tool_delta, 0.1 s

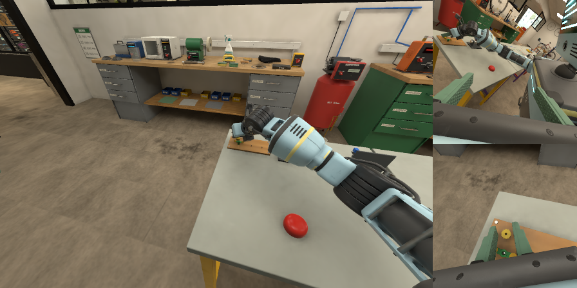R 99 396 575, -17 73 66, 97 0 25, 27. L -268 117 81, 94 24 23, 30 -38 -87, 110. Base. Camera 432, 0 61 79, 100 0 0

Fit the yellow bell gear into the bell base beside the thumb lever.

R496500504500500500500 L500500500 B500500500
